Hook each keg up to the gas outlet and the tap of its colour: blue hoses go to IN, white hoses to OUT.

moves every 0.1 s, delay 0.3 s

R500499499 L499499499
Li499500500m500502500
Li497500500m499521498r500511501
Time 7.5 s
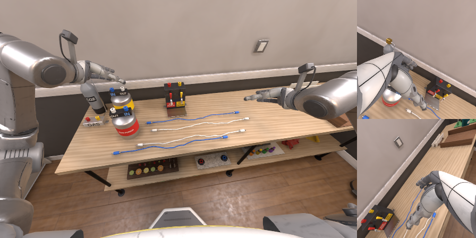C548 R582577355438552559578529556104t509490633i525612635m507613635r489613631e647590261 L438560363562559552570488430104t509510633i525388635m506387635r489387631e375592288

R499499498 L500499498i494500500m499547484r499545493
Li493500500m500558458r499563468
Lm501540454r500552443
Lm501516468r500523450
Lr501504474
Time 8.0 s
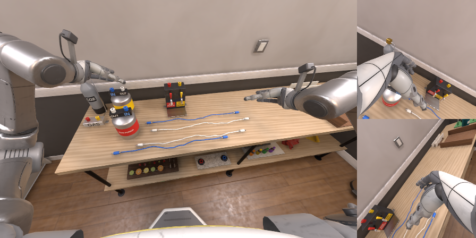C548 R582577355438552559578529556104t509490633i525612635m507613635r489613631e647590261 L438560363562559552570488430088t509510633i520388635m505425626r488419629e375592288

Lm500501493r501500492
Lr501500498
Ri499500500m500498500
Ri497500500m499479498r500489501
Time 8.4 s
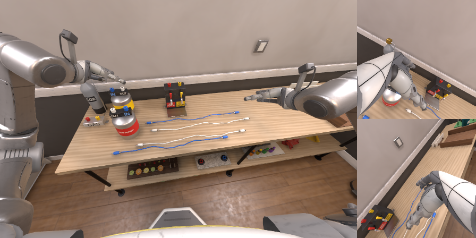C548 R582577355438552559578529556104t509490633i525612635m507613635r489613631e647590261 L438560363562559552570488430073t509510633i517389635m506453585r488457573e375592288

Ri494500500m498453484r499455493
Ri493500499m500442458r499437468
Rm501460454r500448443
Rm502484468r500477450
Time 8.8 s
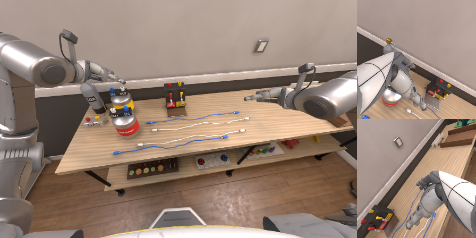C548 R582577355438552559578529556099t509490633i523612635m506598634r489605632e647590261 L438560363562559552570488430073t509510633i517389635m506453581r489457571e375592288

Rm501496488r501495478
Rm500499493r501500493
Rm500500495
Rr501501497
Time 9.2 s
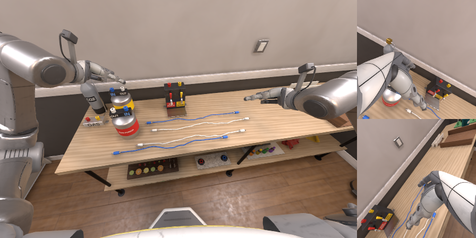C548 R582577355438552559578529556074t509490633i517612634m506548586r488543575e647590261 L438560363562559552570488430073t509510633i517389635m506453581r489457571e375592288

hold
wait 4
R500500500500499499500t501505501i500491502 L500501499t501495501i500504501
R501502502500499498500t501509501i499488502 L500503500500501502500t501491501i499507501
R503507506499497495500t502511500i500486501 L501507502499502504500t502489500i500509500
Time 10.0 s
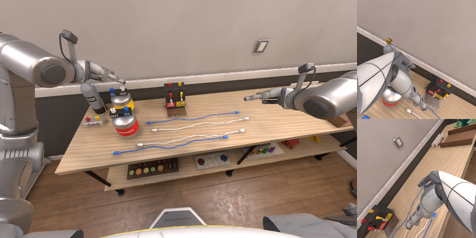C548 R582577355438552559578529556074t509490633i517612634m507547580r490544572e647590261 L438560363562559552570488430073t509510633i517389635m506453581r489457571e375592288

R505511510498495492500t502510500i500489500 L502512503497502506500t502490500i500505499
R507515515497493489500t502509500i500490500 L503517505496503509500t502491500i500504498
R508518518497492486500t502510500i500490500 L504522507496504511500t502490500i500505499
R509520520497491485500t502510500i500490500 L504526509496505512500t502489500i500507500e503500503
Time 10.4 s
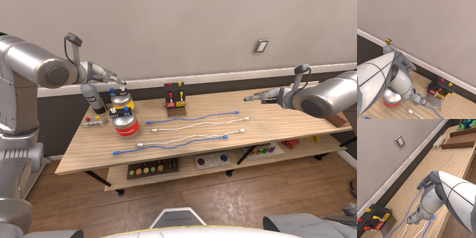C548 R583580357439556556577525558056t510501634i516598636m507547580r490544572e648590261 L439563364561562550569490428057t510499634i516400637m506453581r489457571e375592288

R509521520497491485500t502511500i500490500 L505527509495505513500t502489500i500509500e504500505
R509521520497491485500t502510500i500490500 L505528509494505514500t502490500i500510500e504497507
R509521520497491484500t502509500i500494500 L505528509495505514500t502491500i500511500e506497508
R509521521497491484500t501507500i500494500 L505528509495505514500t501492500i499511500
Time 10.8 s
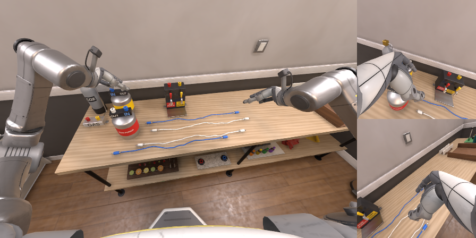C548 R587589365446570546573513567037t512513634i516585636m507547580r490544572e649585264 L440574367552575541566496425041t512487634i517407636m506453581r489457571e375591289

R508521521496491484500t501507500i500495499 L506528509495505514500t501494500i500511500
R508521521496490485500t500503499i501491498m500500499r500500499 L506529510495505514500t499501500i500504500m500500499e502487510
R508521521497490485500t500499500i500498500m500500501r499500500 L506529510495505514500t500490498i501513497m500500497r500500498e502485511
R508521520497491484500t500500501m500500501 L505529509495505514500t500501500i500502500m500499500r500500501e507492512
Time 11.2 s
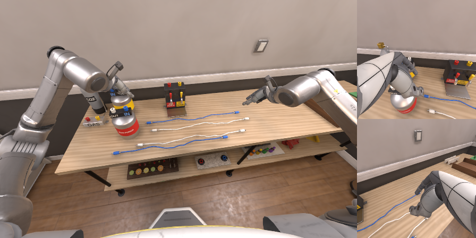C548 R592600375458584535564500576022t514523634i517576636m507547580r490544572e648582269 L442587372537588531560503420023t514476634i516421636m506453580r489457571e377590292

R508521520497491484500t500503500i500499500m500500501 L505528508495505513500t500501500i500499500m500500501r500500501e511497512
R507521521497491485500t501516497i501485496m500500497r500500497 L506528509495505513500t500493499i501507499m500499500r500500499e510490514
R507521521497491485500t500502500i499501500m500500499r501500500 L506529509495505514500t500500501i499499500m500500501r500500499e511488516
R508522520497491484500 L506529509495505514500t500497500i500503500
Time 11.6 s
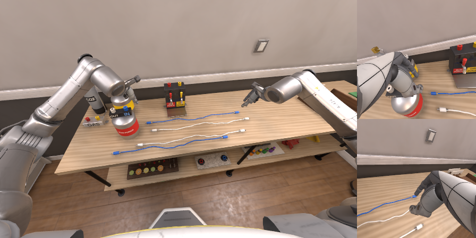C548 R596610384475594525551491585019t514525634i517573635m507547581r489544571e645581277 L444601376519596521552508415015t515472633i517428635m507453579r489457571e378585296

R507523520497490484500m500500502 L506530509494506514500t499503501i499495501r500500501e516494516
R507522520497490484500m500500501 L506530509494506513500e516489517
R507522520497491485500 L506530509495505513500e517487518
R506523519497491485500 L506529509496505514500t500501500e521489519
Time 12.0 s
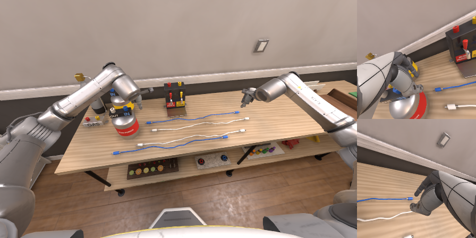C548 R601620393494598517536486592014t515529634i516572635m507547580r490544571e641581284 L446614380500599512543511410013t515470634i517430635m507453580r489457570e383582302

R506523519498490484500 L506529508495505514500e523490519
R506524519497490484500 L506530508495505514500e525492518
R506524519497491485500e484496522 L506531508495505513500e528493518
R506524518497491485500e485489524 L505531508495505513500e531492518
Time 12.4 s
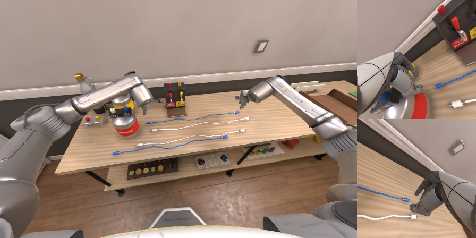C548 R605631402515598512518485597016t515528634i516573635m507547580r490544571e636583292 L448628384480598505533511406016t515472634i517427635m507453580r489457571e390577310

R505525517497490484500e483488525 L505530507495505513500e533492518
R504525516497490485500e481490525 L504528506495505513500e533499514
R504524514498491486500e480492524 L504526504496505512500e531503511
R503520510498493488500e481495520 L503522502497504509500e528501509
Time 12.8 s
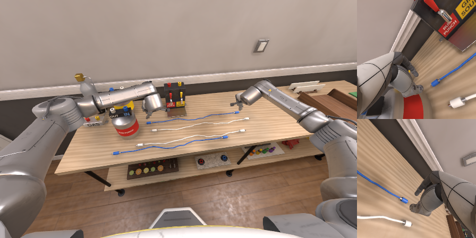C548 R609642410536593511501488599016t515528634i516573635m507547580r490544571e630581300 L450642388460592499524509403016t515472634i517427635m507453580r489457571e402573318

R502516506498494491500e483497516 L502515502498503506500e523498508
R501509503499496494500e487498512 L501509501498502504500e517497505
R499504501500498497500e490499508 L500504499499501502500e511498504
R499501500
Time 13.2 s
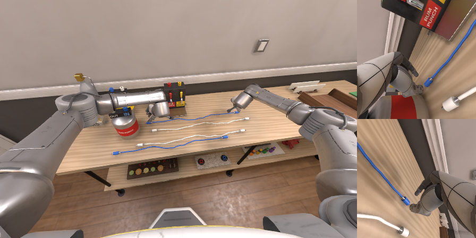C548 R612652416552584513487493599016t515528634i516573635m507547580r490544571e622577309 L451652390445584496517506402016t515472634i517427635m507453580r489457571e415572323

L499500498
L499500499500500500500
hold
R499498498
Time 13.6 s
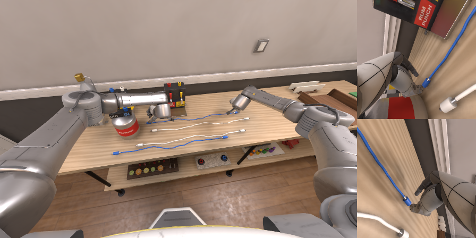C548 R612655417555582514483494598016t515528634i516573635m507547580r490544571e619576312 L451655390443582496515505401016t515472634i517427635m507453580r489457571e419570324

hold
R499498498500500499500
hold
L499498498
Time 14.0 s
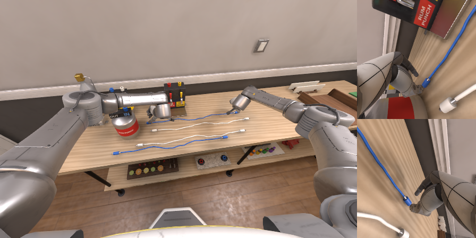C548 R612655417555582514483494598016t515528634i516573635m507547580r490544571e619576312 L451655390443582496515505401016t515472634i517427635m507453580r489457571e419571324

L498498497
hold
hold
hold
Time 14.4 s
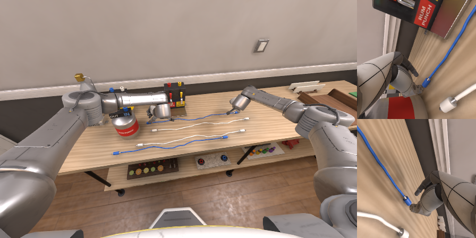C548 R612655417556582514483495598016t515528634i516573635m507547580r490544571e619576312 L451654390443582496515505401016t515472634i517427635m507453580r489457571e419571324

R500502499 L498503499
R502506500e493501505 L496507498
R503511500e490499508 L494512498500499500500
R503512500e489500509 L494514498
R502512499e490502507 L496513498
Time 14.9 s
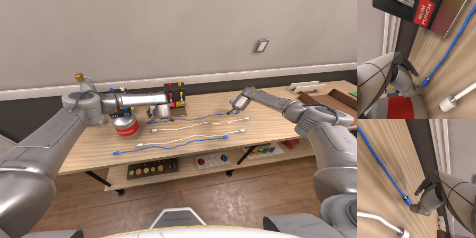C548 R613656417556582514484495598016t515528634i516573635m507547580r490544571e619576312 L450656390443582496515505401016t515472634i517427635m507453580r489457571e419571324

R501510498e491503505 L497511498
R500506499 L498508498
R499503499 L499505499e507501501
R499503498 L499503499e507499502
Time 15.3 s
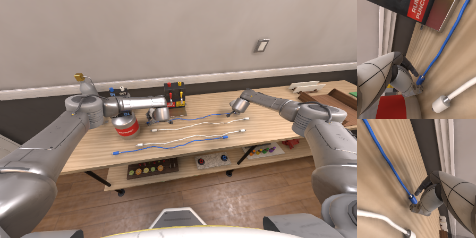C548 R614661418556582514483495598016t515528634i516573635m507547580r490544571e617575315 L449661389443582495516505401016t515472634i517427635m507453580r489457571e419574323

hold
Rt500499500
Rt500502500i500499500 Lt500499500i499501500
Rt501505500i500495500 Lt501495500i500504500
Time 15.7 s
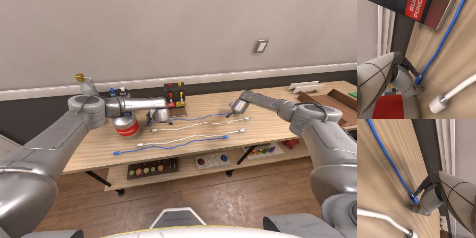C548 R614663418556582514483495598016t515528634i516573635m507547580r490544571e615576316 L448663390442582495516505401016t515472634i517427635m507453580r489457571e421575325

Li500505500
Rt501505500i500495500 Li500505500
Rt501506500i501495500 Lt501494500i500505500
Ri501495500 Li500505500
Rt501507499i500495500 Lt501493500i501505500
